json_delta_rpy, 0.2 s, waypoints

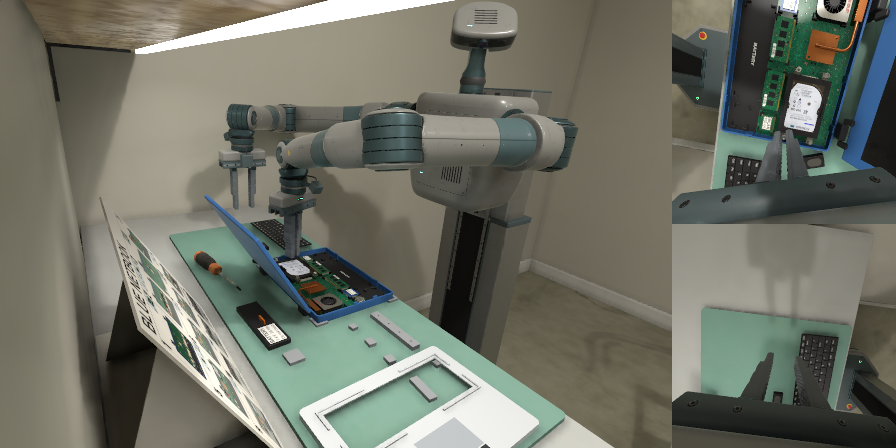R 547 -390 102, 0 0 -100, -100 2 0, 38. L 514 -128 40, 0 0 -100, 94 34 0, 8. Base. Camera 955 699 462, -54 -77 -34, -83 55 6

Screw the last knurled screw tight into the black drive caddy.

{"right": {"position": {"x": 0.0, "y": 0.0, "z": 0.1}}, "left": {"position": {"x": -0.5, "y": -0.6, "z": 0.0}, "rotation": {"roll": -0.3, "pitch": -0.3, "yaw": -35.0}, "grip": 0.00}, "base": {"forward": 0.0, "left": 0.1, "turn_left": 0.0}}
